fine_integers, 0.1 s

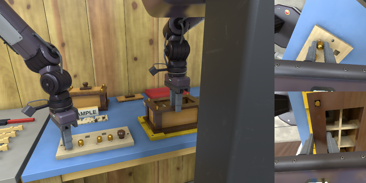R 294 -8 101, 1 0 -100, 98 18 1, 29. L 210 376 33, -1 0 -100, 80 60 0, 17. Base. Camera -297 173 351, 95 -6 -29, -8 -100 -4
29428,-778,10106,20072,24085,91,2912,21025,37638,3347,-14052,-28023,15,1687,0,0,0

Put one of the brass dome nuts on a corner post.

29492,-783,9855,20081,24092,206,4812,21046,37634,3349,-14041,-28024,20,20,-8,-20,2
